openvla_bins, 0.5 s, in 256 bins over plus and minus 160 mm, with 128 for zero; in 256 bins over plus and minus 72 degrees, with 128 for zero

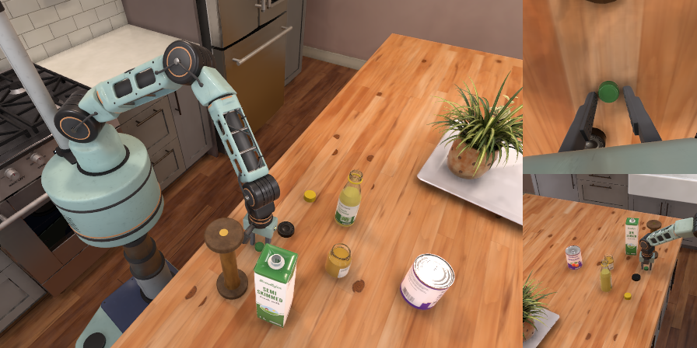R -5 220 991, -2 76 65, -91 -28 30, 37. Camera 858, -2 -71 -71

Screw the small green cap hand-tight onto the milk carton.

128 128 128 132 129 127 119
